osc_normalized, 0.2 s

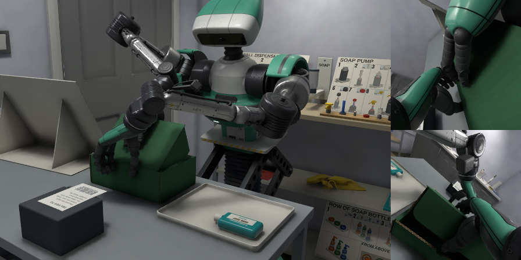R 533 14 112, 21 5 -98, 96 19 22, 96, tips 16 -11 123, 21 100 126, 4 105 125, -13 106 122, -28 103 103. L 634 18 68, 1 0 -100, -14 99 0, 49, tips 15 -15 125, 21 -79 126, 4 -79 125, -12 -79 121, -27 -81 109. Base. Camera 1253 696 408, -78 -57 -25, -59 81 2

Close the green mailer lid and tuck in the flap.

[-0.011, -0.001, -0.022, -0.003, 0.009, 0.006, -0.72, 0.000, 0.000, 0.000, 0.000, 0.000, 0.000, 0.000, 0.000, 0.000, 0.000, 0.000, 0.000, 0.000, 0.000, 0.000, 0.000, 0.000, 0.000, 0.000, 0.000, 0.000, -0.02, 0.000, 0.000, 0.000, 0.000, 0.000, 0.000, 0.000, 0.000, 0.000, 0.000, 0.000, 0.000, 0.000, 0.000, 0.000, 0.000, 0.000, 0.000]
